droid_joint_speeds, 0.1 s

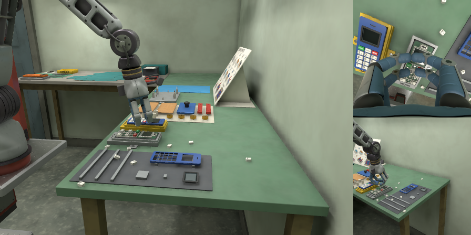R joints -9 11 122 3 38 73, 771 80 877, 16 6 -99, 40 -92 1, 0, tips 18 -8 130, 18 6 130, -18 12 131, -18 -12 131. Torso joints 263. Base. Camera 964 -663 1141, -11 95 -31, 99 12 0

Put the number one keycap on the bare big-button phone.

[-0.16, -0.25, 0.46, -0.65, -0.66, 1.75, 1.00, 0.000, 0.000, 0.000, 0.000, 0.000, 0.000, 0.000, 0.000, 0.000, 0.000, 0.000, 0.000, 0.000, 0.000, 0.000, 0.00]
